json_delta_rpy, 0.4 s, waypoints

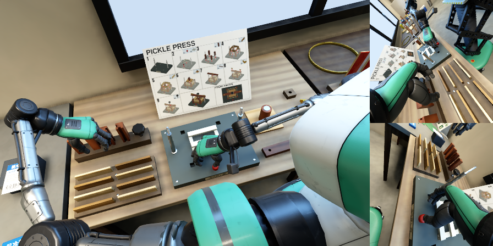R 334 140 59, 0 -1 -100, 46 89 -1, 36, tips 16 20 125, 24 71 125, 6 71 125, -10 40 66, -21 39 59. L 418 474 199, 0 1 -100, 2 100 1, 41, tips 15 -19 125, 24 -75 125, 7 -75 125, -10 -40 66, -21 -39 59. Base. Camera -9 238 796, 58 -7 -81, -25 -96 -10

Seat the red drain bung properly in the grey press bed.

{"right": {"position": {"x": 3.7, "y": 2.7, "z": -7.3}, "rotation": {"roll": 0.3, "pitch": -0.4, "yaw": 2.8}, "grip": 0.28, "thumb": {"thumb_x": -0.9, "thumb_y": 8.8, "thumb_z": -1.1}, "index": {"index_x": 0.0, "index_y": 0.1, "index_z": 0.0}, "middle": {"middle_x": 0.0, "middle_y": -0.1, "middle_z": 0.0}, "ring": {"ring_x": 0.0, "ring_y": 0.1, "ring_z": -0.3}, "little": {"little_x": 0.2, "little_y": 0.0, "little_z": 0.0}}, "left": {"position": {"x": 1.3, "y": 0.7, "z": -0.9}, "rotation": {"roll": 0.0, "pitch": 0.1, "yaw": 0.0}, "grip": 0.42, "thumb": {"thumb_x": 0.0, "thumb_y": -0.7, "thumb_z": -0.2}, "index": {"index_x": 0.1, "index_y": 0.7, "index_z": 0.2}, "middle": {"middle_x": -0.3, "middle_y": 0.7, "middle_z": 0.0}, "ring": {"ring_x": -0.5, "ring_y": -0.1, "ring_z": 0.0}, "little": {"little_x": 0.3, "little_y": 0.0, "little_z": 0.0}}}
